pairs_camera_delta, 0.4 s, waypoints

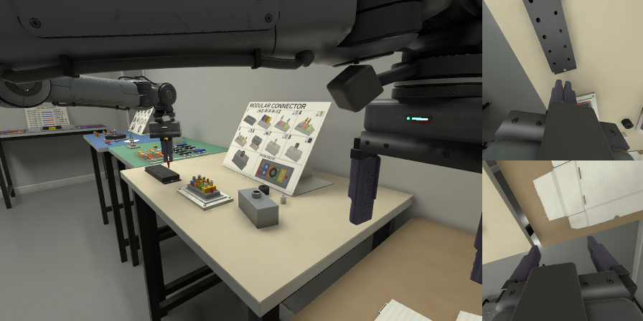R 162 68 228, 2 97 25, 50 20 -84, 94. L -247 -8 818, 2 97 25, 99 -6 16, 6. Base. Camera 280, -2 -97 -25

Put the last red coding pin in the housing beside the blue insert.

R: position x=+0 y=+0 z=+0 | L: position x=+62 y=+12 z=-49 rotation rx=-0.3 ry=-16.8 rz=-4.7 grip=-5 | base forward=+0 left=+0 turn_left=+0.0
